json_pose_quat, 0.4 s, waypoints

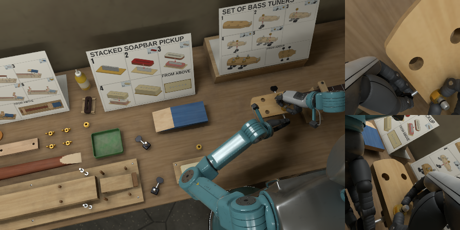R 421 -82 153, 0 1 -100, 79 61 1, 6, tips 19 32 106, 18 62 108, 7 43 64. L 372 -77 132, 18 -98 -10, 3 -9 100, 0, tips 15 -40 124, 24 -55 126, 6 -55 126. Base. Camera 56 447 1273, 36 -7 -93, -20 -98 0
{"right": {"position": [0.421, -0.082, 0.153], "rotation": [0.001, -0.443, -0.897, -0.005], "gripper": 0.006, "thumb": [0.019, 0.032, 0.106], "index": [0.018, 0.062, 0.108], "middle": [0.007, 0.043, 0.064]}, "left": {"position": [0.372, -0.077, 0.132], "rotation": [0.670, 0.737, 0.071, 0.057], "gripper": 0.000, "thumb": [0.015, -0.040, 0.124], "index": [0.024, -0.055, 0.126], "middle": [0.006, -0.055, 0.126]}, "base": [0.000, 0.000, 0.000]}

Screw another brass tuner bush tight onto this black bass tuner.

{"right": {"position": [0.419, -0.082, 0.152], "rotation": [-0.006, -0.756, -0.654, -0.007], "gripper": 0.000, "thumb": [0.019, 0.045, 0.099], "index": [0.022, 0.046, 0.099], "middle": [0.007, 0.045, 0.063]}, "left": {"rotation": [0.670, 0.737, 0.071, 0.058], "thumb": [0.016, -0.054, 0.119], "index": [0.022, -0.045, 0.122], "middle": [0.006, -0.049, 0.123]}}
